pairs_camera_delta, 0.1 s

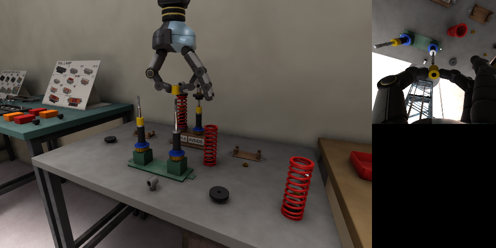R -28 -92 539, 1 96 29, 98 4 -19, 18, tips 0 -22 157, 30 95 177, 0 19 160, -30 95 176. Camera 343, 0 -95 -30

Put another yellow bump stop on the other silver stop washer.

position x=-1 y=+7 z=+11 rotation rx=-0.2 ry=+0.3 rz=-1.1 grip=-15 thumb thumb_x=+0 thumb_y=+4 thumb_z=-2 index index_x=+0 index_y=+0 index_z=+0 middle middle_x=+0 middle_y=-9 middle_z=-4 ring ring_x=+0 ring_y=+0 ring_z=+0
